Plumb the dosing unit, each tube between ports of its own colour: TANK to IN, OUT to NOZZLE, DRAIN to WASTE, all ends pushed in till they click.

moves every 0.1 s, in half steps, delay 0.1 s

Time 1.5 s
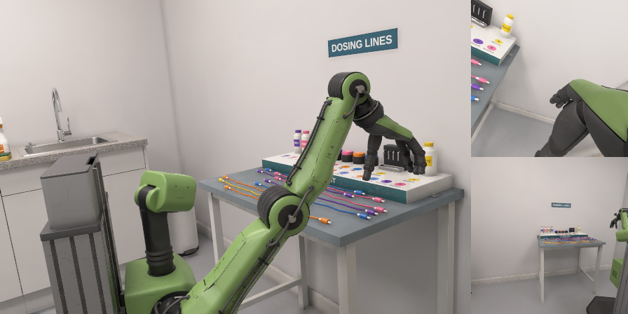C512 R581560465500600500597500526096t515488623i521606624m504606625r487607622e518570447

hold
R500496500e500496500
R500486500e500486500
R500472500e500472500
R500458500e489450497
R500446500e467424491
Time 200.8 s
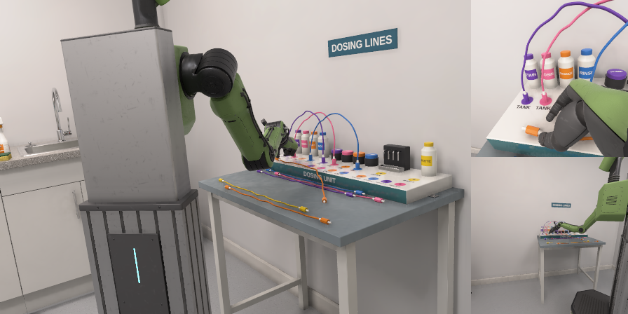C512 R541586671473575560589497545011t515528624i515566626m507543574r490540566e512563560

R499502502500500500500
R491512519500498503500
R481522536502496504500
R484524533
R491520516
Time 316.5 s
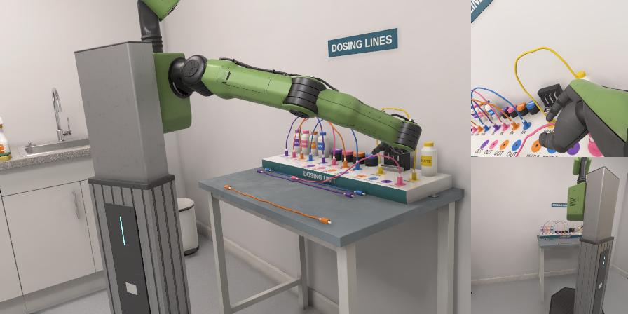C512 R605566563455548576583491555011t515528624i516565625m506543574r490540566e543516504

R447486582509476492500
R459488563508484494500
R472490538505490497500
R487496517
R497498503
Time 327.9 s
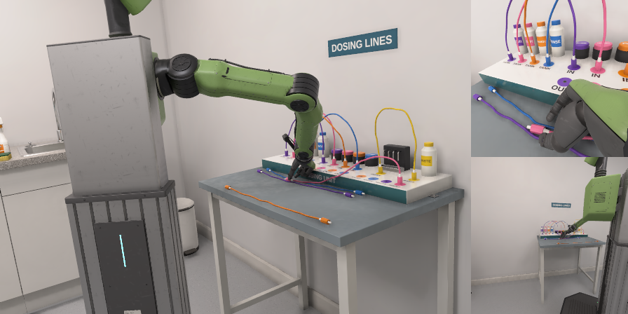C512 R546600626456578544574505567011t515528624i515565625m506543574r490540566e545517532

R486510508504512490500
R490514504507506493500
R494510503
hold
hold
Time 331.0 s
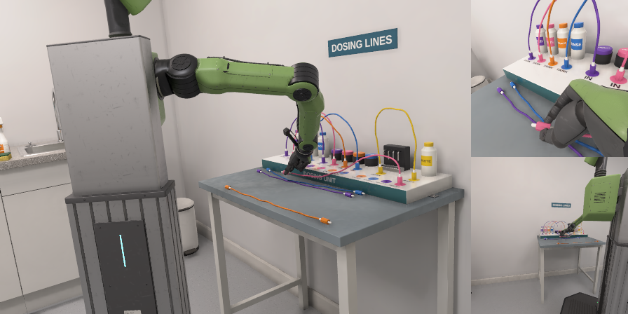C512 R542594626441576528549506587003t516533625i516558626m506545563r490543556e547509538

R489470471526446498500
R491468467527448496500t500510497
R491468464530450494500t501512497i502489497
R494470462534452489500t501513496i502488496
R497474465536454485500t501515496i502486495m500500499
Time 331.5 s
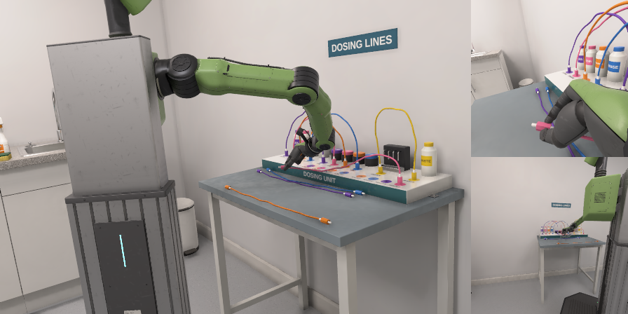C512 R540586617435574518505481598002t516534625i516558626m506545563r490543556e546511536

R499484473536460477500t501516495i503483494
R502494484535466470500t501517494i503482493
R504510502532476461500t501512496i502487495
R507520519527484453500t500509497i501491497
R511524531522490448500
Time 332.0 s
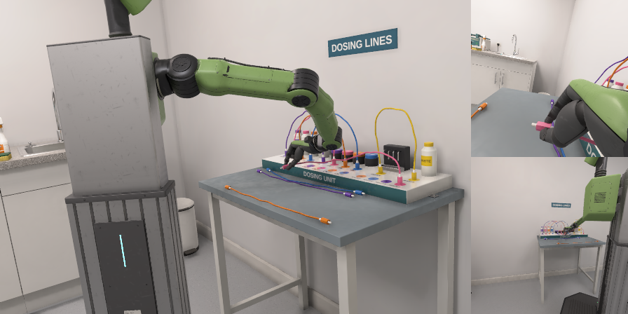C512 R542587616453585525470458586002t515534625i516557626m506545563r490543556e546512536

R515522539521492444500m500500501
R516512540524490447500
R519498537527484450500
R522484532529478455500
R525472526533472460500
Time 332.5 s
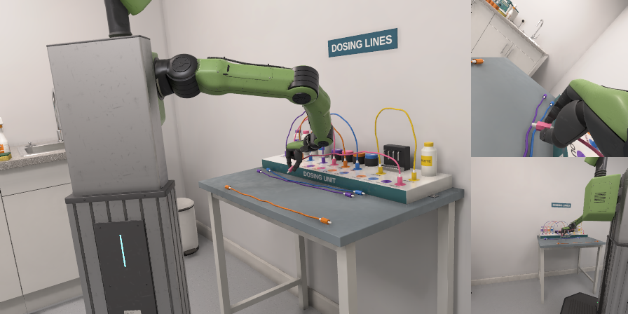C512 R548588625490590542442460571002t515534625i516558626m507545563r490543556e547510538

R526466519536468463500
R529464511536468465500
R537464501536468465500
R544468494535470464500
R554478487532476458500
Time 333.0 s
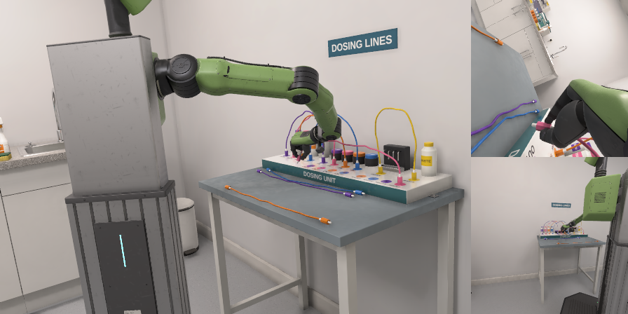C512 R557579629501574567414466539002t515534625i516558626m507545563r490543556e547510539

R563492482528482454500
R567510483521492452500
R563526487512504455500
R544538497506514466500
R523542503502518479500
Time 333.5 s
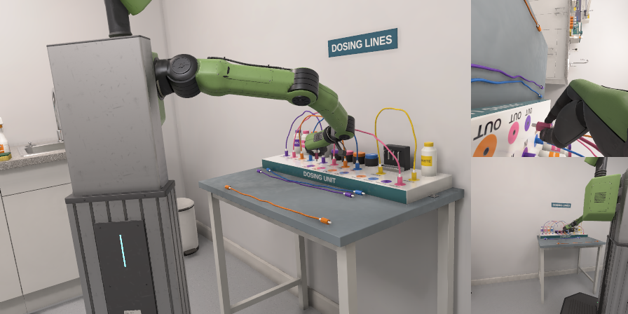C512 R573582626524558578405496532002t515534625i516558626m507545563r490543556e546512538

R508528506500514489500t501510497i502490497r500500501
Rt501509497i502491497
hold
hold
R497502500498506507500
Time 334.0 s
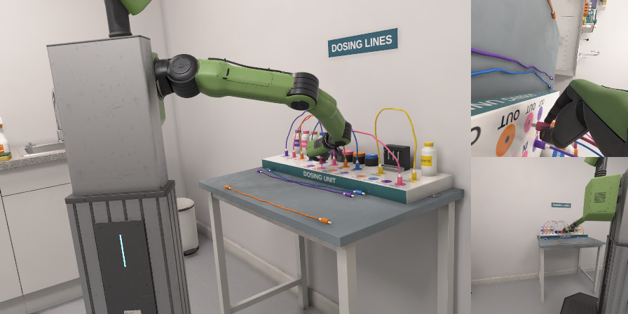C512 R574585626531556577407500537002t516534624i517558626m507545564r490543557e546514536

R497504500498510513500
R497504500
hold
R499502499500502500500
R500506500
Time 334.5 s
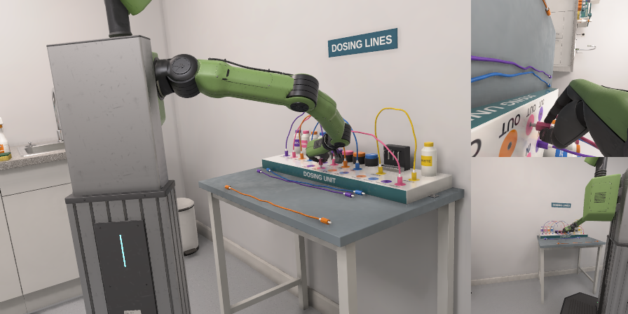C512 R574586626532559575409496542003t516534624i517558626m507545564r490543557e545515536

R500508500500504500500
R500510500500506500500
hold
Rt501510497i501489496
Rt502512497i501487495r500500499
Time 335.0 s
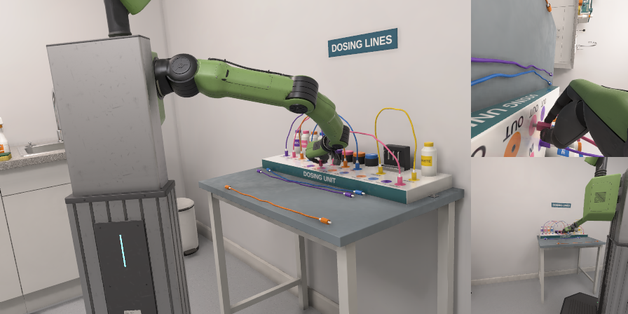C512 R574587626534558574411496545002t515534624i516558626m507545564r490543557e545517535

Rt502514496i502485495m500500499
Rt503516495i503484494
Rt503517494i503482493
Rt503518494i503481493
Rt504520493i504479491
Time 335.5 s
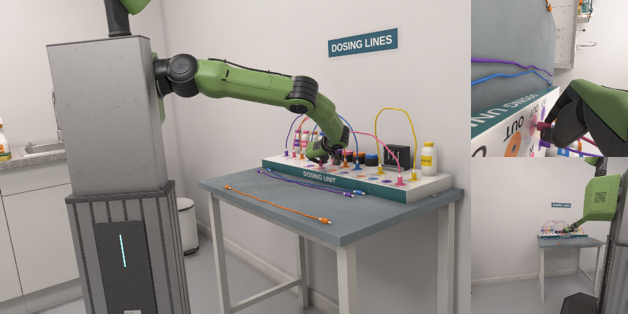C512 R574587626534558574411496545002t515535624i516558626m507545563r490543556e545517535

R501506499499502501500t505528488i506471486
R501512499499504501500t505529487i506470485
R501512499500504500500
hold
hold
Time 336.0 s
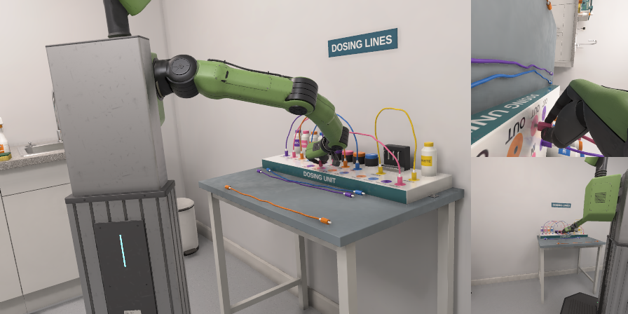C512 R574588626535558573411495546001t514536624i516558626m507545563r490543556e545518535

Rt506527489i506471486
R502506496
Rt506526489i506472487
Rt505524490i505474488
R502510496t505523491i505475489
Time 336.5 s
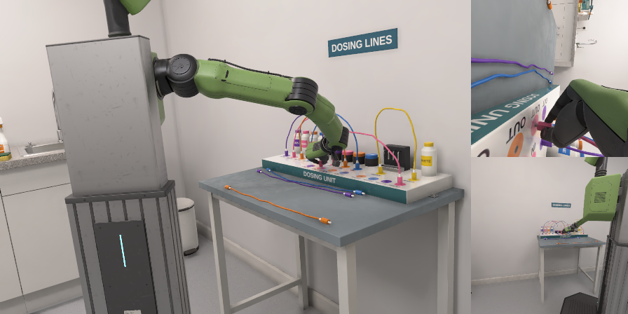C512 R574588626535558573411495546001t515536624i516558626m507545563r490543556e545518535

R503510494t505522491i505476489
hold
Rt505522492
Rt505523491i505473488
Rt506525489i506471486
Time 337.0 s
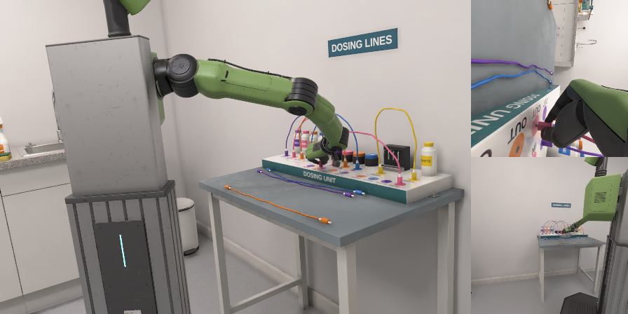C512 R574588626535558573411495546001t514536624i516558626m507545563r490543556e545518535

R503508497t504517494i504481492
R501504499497500503500t501504499i501495499
R500500500497498503500t500499500i500501500
R500500500t500497500i498502500
R500496500i499502499
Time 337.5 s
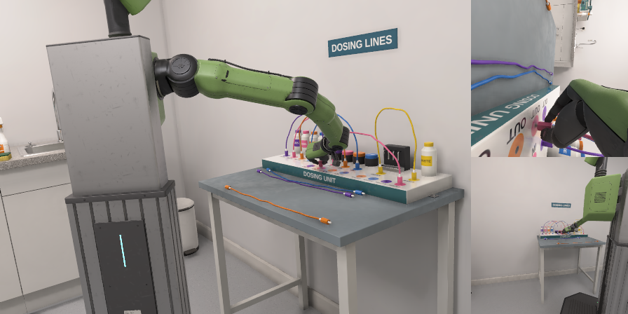C512 R574588626534559573411495546004t514534624i516561626m507545563r490543556e545517535

R500488500499494499500
R500482500499490496500t500499500
R501480501499488496500
R501482501500490497500
R500488500500494497500t500501500m500499503r500499503
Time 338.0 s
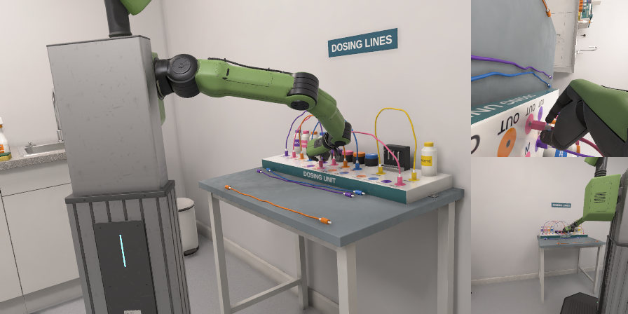C512 R574584626530559575408497539006t515532624i516562625m507545563r490543556e546514537

Rm500500504r500498506
Rm500497506r500497507
R499500501500500500500t501500500i500499500m500500507r500499506
Rt500504500i500495500m500500508r500500505
hold
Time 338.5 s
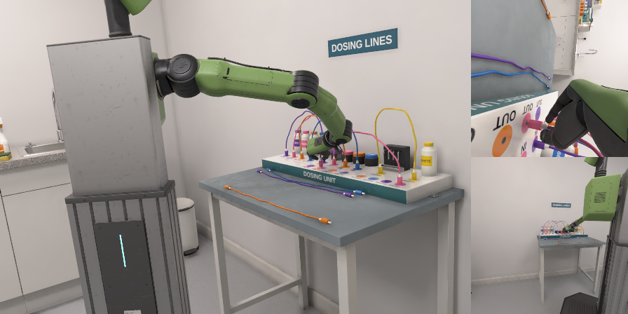C512 R574584626530559575408498538003t515534624i516561626m507543571r490540564e546513537

Ri501494500
Rt500503500i501494500
Rt500503500i500494500
Rt500501500i500497499
Rt502514495i503484494m500500498r500500498
